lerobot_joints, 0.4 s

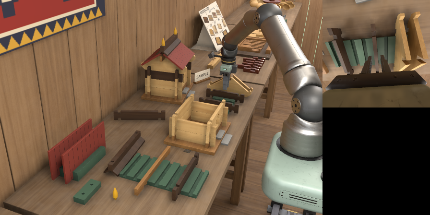R joints 53 52 -1 74 1 54 -54, 421 -510 79, 0 0 -100, -1 -100 0, 24. Torso joints 532. Base. Camera 78 1155 787, 34 -83 -45, -92 -38 1
{"j1.pos": 52.6, "j2.pos": 52.3, "j3.pos": -1.2, "j4.pos": 74.0, "j5.pos": 1.2, "j6.pos": 53.6, "j7.pos": -53.5, "grip.pos": 22, "t1.pos": 532.1, "forward.pos": 0.0, "left.pos": 0.0, "turn_left.pos": 0.0}

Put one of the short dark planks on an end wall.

{"j1.pos": 52.6, "j2.pos": 55.5, "j3.pos": -1.1, "j4.pos": 74.3, "j5.pos": 1.3, "j6.pos": 50.2, "j7.pos": -53.5, "grip.pos": 22, "t1.pos": 532.1, "forward.pos": 0.0, "left.pos": 0.0, "turn_left.pos": 0.0}
